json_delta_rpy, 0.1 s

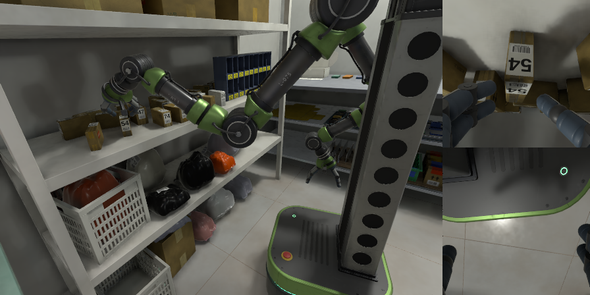R 32 -219 446, 0 0 -100, 100 0 0, 126, tips 0 -75 146, 12 74 147, -12 74 147. L 759 278 915, 53 -49 -69, 68 73 0, 43, tips 0 31 146, 12 -30 147, -12 -30 147. Base. Camera 102 866 1114, 38 -83 -41, -92 -39 -6

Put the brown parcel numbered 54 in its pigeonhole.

{"left": {"position": {"x": 2.0, "y": -1.7, "z": -7.7}, "grip": 0.35}}
